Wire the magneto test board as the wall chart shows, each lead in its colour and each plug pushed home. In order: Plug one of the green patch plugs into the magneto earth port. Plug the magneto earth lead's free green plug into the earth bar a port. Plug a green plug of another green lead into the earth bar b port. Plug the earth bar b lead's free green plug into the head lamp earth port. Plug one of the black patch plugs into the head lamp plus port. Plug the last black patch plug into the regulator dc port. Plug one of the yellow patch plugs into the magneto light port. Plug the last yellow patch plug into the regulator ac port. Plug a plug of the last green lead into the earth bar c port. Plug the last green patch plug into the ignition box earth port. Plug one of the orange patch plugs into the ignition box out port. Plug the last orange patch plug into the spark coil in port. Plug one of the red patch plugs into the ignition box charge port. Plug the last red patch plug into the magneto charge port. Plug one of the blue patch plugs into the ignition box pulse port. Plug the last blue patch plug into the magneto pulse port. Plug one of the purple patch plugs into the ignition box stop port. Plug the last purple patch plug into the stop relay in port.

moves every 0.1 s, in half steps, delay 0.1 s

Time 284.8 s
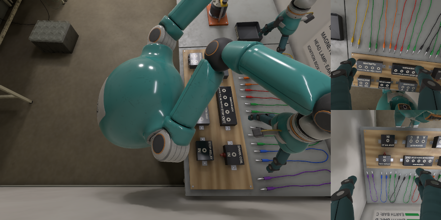C568 R566614272501600499492501600126t500425646i512574647m488574647e538592331 L601630372500600500508500400126t500575645i512426647m488426647e549589423

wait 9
Lt500499500i500501500m500501500
L500494500t500491500i500509500m500509500
L500490500t500488500i500512500m500512500
L500492500t500489500i500511500m500511500
Lt500492500i500511500m500511500
Lt500494500i500511500m500511500
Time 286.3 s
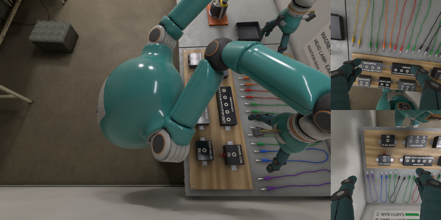C568 R566614272501600499492501600126t500425646i512574647m488574647e538592331 L601629372500600500508500400106t500562646i512439647m488439647e549589422

Lt500494500i500511500m500511500
Lt500494500i500511500m500511500
Lt500493500i500511500m500511500
Lt500492500i500511500m500511500
Lt500492500i500511500m500511500
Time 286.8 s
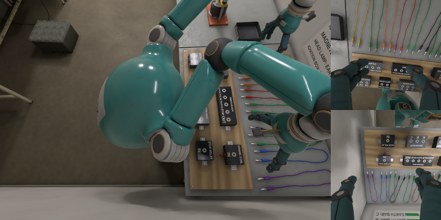C568 R566614272501600499492501600126t500425646i512574647m488574647e538592331 L601629372500600500508500400080t500553646i512456647m488456647e549589422

R500498500 L500498500t500491500i500512500m500512500
R500490500e500494500 L499490498t500491500i500512500m500512500e505504502
R497476499e497480499 L497474499t500491500i500512500m500512500e511502503
R497464499e495464498 L498460501t500489500i500513500m500513500e513492503
R497452499501500497500e494454496 L498450501501500497500t500488500i500512500m500512500e508480498
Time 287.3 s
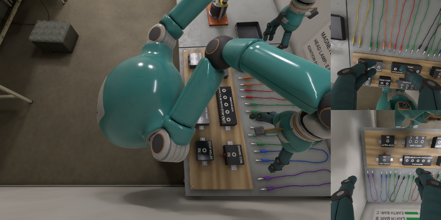C568 R566610272501600499492501600126t500425646i512574647m488574647e537590331 L601625372500600500508500400049t500539646i512473647m488473647e550589422

R497446499e493452495 L500444500t500487499i500506499m500506499e506474495
R497448499e493454495 L498446501t500487499i500505499m500505499e505472493
R500454500e494454496 L497452499t500490500i500501500m500501500e501468493
R500458500e495458498 L500460500t500493498i500508498m500508498e497466495
R498456501e492456497 L500456500t500482492i500517494m500517494e496462493
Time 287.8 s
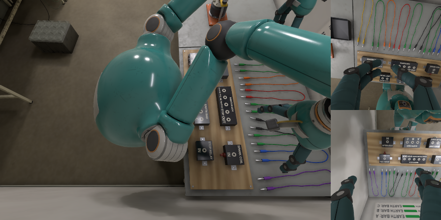C568 R565596272502600499492501600126t500425646i512574647m488574647e535577330 L601610372501600500508500400022t500521646i512483646m488483646e551582421

R498458501e492458497 L500456500t500497500i500500501m500500501e495462494
R500458500e492458497 L499458498t500492498i500504499m500504499e494462492
R500458500e492458497 L500458500t500506504i500491503m500491503e492462493
R500458500e491458496 L500460500e491462491
R502466499e489462497 L503468501e490464489
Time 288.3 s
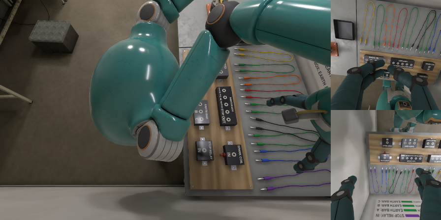C568 R565583272502600499492501600126t500425646i512574647m488574647e533563329 L601597372501600500508500400012t500515645i512486646m488486646e549569418

R504482500e492472497 L504484500e493476490
R509500500499500503500e500490500 L505504502501500502500i500499500m500499500e501498493
R507504501 L504508500499500503500
hold
hold
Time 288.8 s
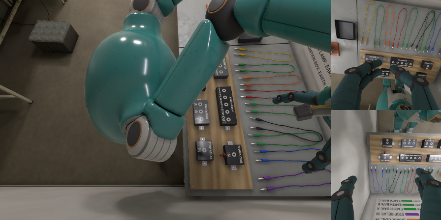C568 R567582272500600499492501600126t500425646i512574647m488574647e532560329 L602597372499600500508500400016t500517645i512484646m488484646e549568416

hold
hold
B499502496
B497507489
B495512480
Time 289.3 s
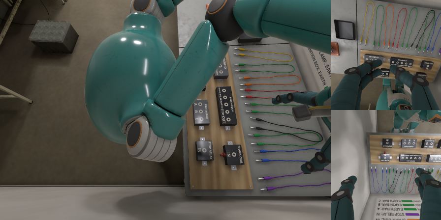C568 R565581271501600499494501600126t500425646i512574647m488574647e531560329 L602596370500600500506500400016t500517645i512484646m488484646e550567417

R497496504500500500500 B492518471
B490523462
B488527454
B488530449
B487534444
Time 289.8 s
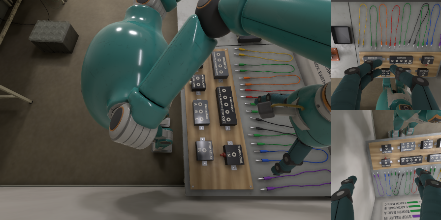C568 R549581271501600499509501600126t500425646i512574647m488574647e525559332 L600596363500600500491500400016t500517645i512484646m488484646e556567416

B486536441
B485537440
B485537439
B486536440
B486535442
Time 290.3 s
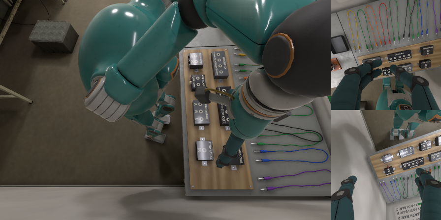C568 R526581275501600499531501595126t500425646i512574647m488574647e516559340 L596596353500600500469500405016t500517645i512484646m488484646e565567415

B487532447
B488529452
B490525458
B491520465
B493515474
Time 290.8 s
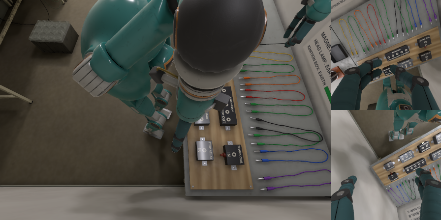C568 R509581281500600499547501588126t500425646i512574647m488574647e511559347 L592596346500600500453500412016t500517645i512484646m488484646e572567412

B496510484
R499500498 B498504493
hold
hold
hold
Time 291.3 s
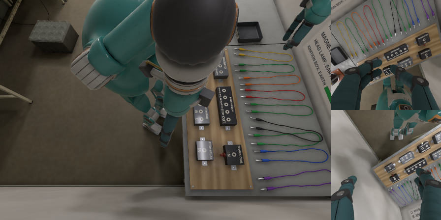C568 R506581282500600499550501587126t500425646i512574647m488574647e510559348 L591596344500600500450500413016t500517645i512484646m488484646e573567411

hold
hold
L499500498
L497504495498498501500
L494506492496494505500
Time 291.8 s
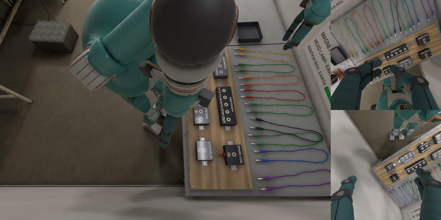C568 R506581282500600499550501587126t500425646i512574647m488574647e510559348 L591596344499600499451499413016t500517645i512484646m488484646e573567411

L490510489493492508500
L487514484489488510500e505506509
L485516479487484514500e504504512
L478516475484482517500e505508515
L474518471482478523500e507512514
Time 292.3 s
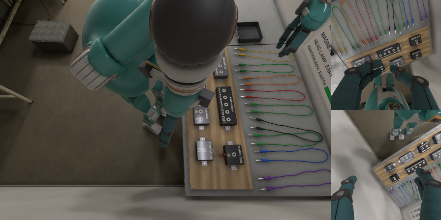C568 R506581282500600499550501587126t500425646i512574647m488574647e510559348 L587600340491599490461487409016t500517645i512484646m488484646e574569413

L470520468482472527500e508514516
L465514466482468531500e508516521
L461512464482462539500e511522521
L459508463482458545500e510522524
L459500463483454551500e509520527
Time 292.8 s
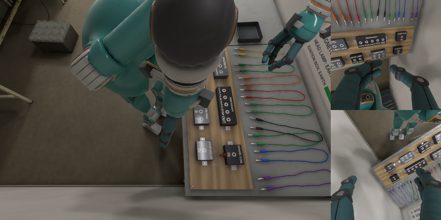C568 R506581282500600499550501587126t500425646i512574647m488574647e510559348 L576603329466588466502464407016t500517645i512484646m488484646e577574419

L459496463487452558500e509522527
L463490463492448564500e509524527
L470482464494444572500e510526529
L478476466498442580500e508526534
L491472469504440588500e506524533
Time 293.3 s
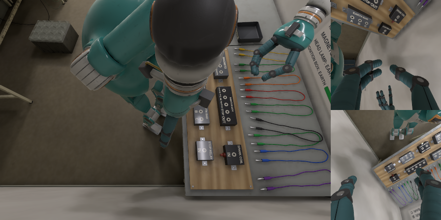C568 R506581282500600499550501587126t500425646i512574647m488574647e510559348 L566599318444555437565482426016t500517645i512484646m488484646e579580427

L505472470508440595500e506528533
L520474474511440600500e504524534
L539484480514440607500
L555490485518438614500
L571506493521440620500
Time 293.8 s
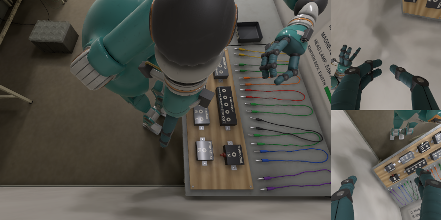C568 R506581282500600499550501587126t500425646i512574647m488574647e510559348 L572592312453517413577556469016t500517645i512484646m488484646e580585434

L582524503520440622500
L590548514522440626500
L591570525522440626500
L590592539520436627500
L581616553520434627500
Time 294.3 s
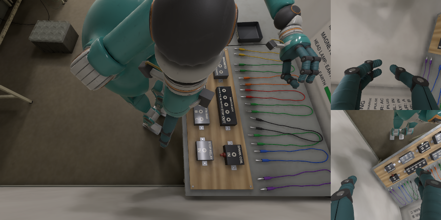C568 R506581282500600499550501587126t500425646i512574647m488574647e510559348 L599608316503509401467594508016t500517645i512484646m488484646e579593447

L564632568521432624500
L547646584522428621500e490514537
L528648591522426613500e490508530
L517634586522424601500e495508516
L515606569520428584500e502506495
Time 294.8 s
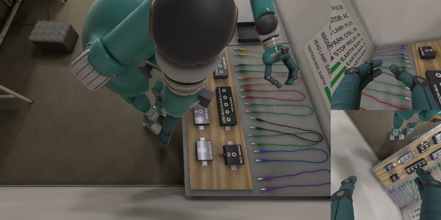C568 R506581282500600499550501587126t500425646i512574647m488574647e510559348 L611643336533547418406524476016t500517645i512484646m488484646e577597455

L519572546520432566500
L523542527520438548500
L520524517520442539500
L513514516518444536500
L504508525519448533500
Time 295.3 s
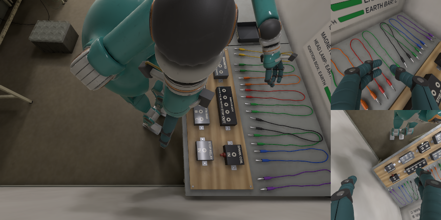C568 R506581282500600499550501587126t500425646i512574647m488574647e510559348 L616659347538581456439487422016t500517645i512484646m488484646e579597446

L499504543520452530500
L496498567520456530500
L493490587520460530500
L489486593519466528500
L482484588516472528500
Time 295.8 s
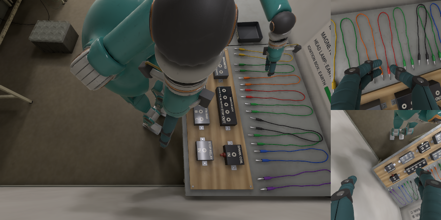C568 R506581282500600499550501587126t500425646i512574647m488574647e510559348 L615659364527595483474490404016t500517645i512484646m488484646e579594445

L479482578514478527500
L477480565511482526500
L480480553508486521500
L482484543508488516500
L483486533507490514500
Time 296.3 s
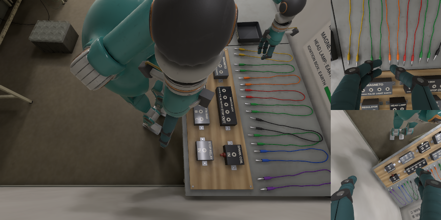C568 R506581282500600499550501587126t500425646i512574647m488574647e510559348 L609654383507600496493497400016t500517645i512484646m488484646e576590454

L488490524505494511500
L492494515504496507500
L496498506
hold
L500500500
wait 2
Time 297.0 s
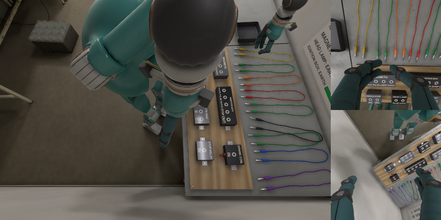C568 R506581282500600499550501587126t500425646i512574647m488574647e510559348 L606652388500600500498500400016t500517645i512484646m488484646e575589456

R503518485496510502500t500508500i500492500m500492500e498498501 L500512500500502500500
R506540468493522504500t500512500i500488500m500488500e498498501 L500528500500506500500
R507560452489532505500t500511500i500489500m500489500e507508492 L500544500500506500500
R506570441488538506500t500508499i500490499m500490499 L500548500500506500500
R502582434483538511500t500507500i500489500m500489500 L500556500500504500500
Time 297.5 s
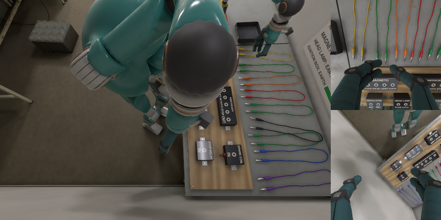C568 R507590274497600494564507576107t500437646i512561647m488561647e510560348 L606658388500600500495500400016t500517645i512484646m488484646e576591456

R498592429480538513500t500506500i500489500m500489500 L501562497500504500500
R491594430476536515500t500506500i500488500m500488500e533572476 L502560499
R483596432475530517500t500507500i500489500m500489500 L501558502500502500500
R476602436474524520500t500508500i500489500m500489500 L498554501
R474604439472518521500t500508500i500488500m500488500 L500544500499502498500
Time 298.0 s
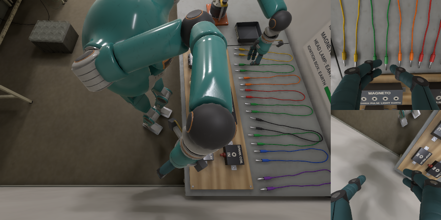C568 R505616255479595478582530548080t500447646i512544647m488544647e519578341 L606675388499600501492500400016t500517645i512484646m488484646e577598455

R466610443472512525500t500509500i500488500m500488500e513596495 L500538500
R460612448475506526500t500509500i500488500m500488500 L500528500
R455616456479500529500t500509500i500488500m500488500 L498516501
R451618462481494530500t500511500i500487500m500487500e494598501
R446618469487490531500t500512500i500488500m500488500e491570500
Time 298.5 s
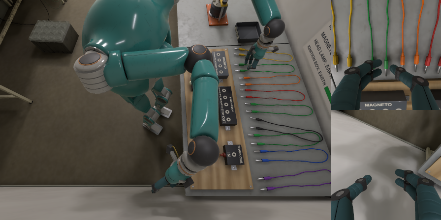C568 R494646240455580460574558533049t500461646i512527647m488527647e523605338 L606682388500600500491500400016t500517645i512484646m488484646e577602454

R440616475493488530500t500512500i500494500m500494500e491552496
R438616480498484530500t500513500i500495500m500495500e491554491
R435616486502482530500t500513500e487564488
R431612493506482529500t500511497i500490497m500490497e481570489
R427608497510482529500t500503500i500499500m500499500
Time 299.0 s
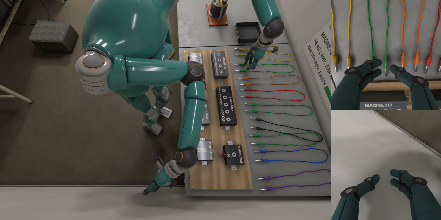C568 R475680234440562450547578540016t500482645i512515646m488515646e519627335 L606682388500600500491500400016t500517645i512484646m488484646e577602454

R422608502515482528500t500501500
R420602502515482526500
R419600508519482524500i500502500m500502500
R416600511522482525500e469560478 L500500500
R416596516523484524500
